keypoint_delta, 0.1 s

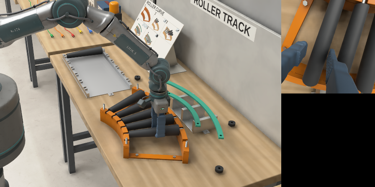R 84 926 1256, -1 100 0, -23 0 97, 48. Base. Camera 1838, 1 52 85, 100 -3 0

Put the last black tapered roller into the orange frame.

R498460512501498490499501499
